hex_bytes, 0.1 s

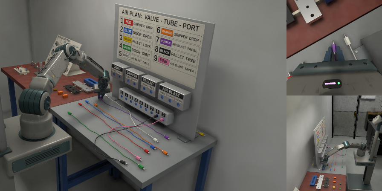R -244 819 1813, -16 87 47, 95 0 31, 15. Base. Camera 1686, 3 40 92, 100 -8 0

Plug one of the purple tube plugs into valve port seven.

8087CB72A7EE7FD819FFF800800800
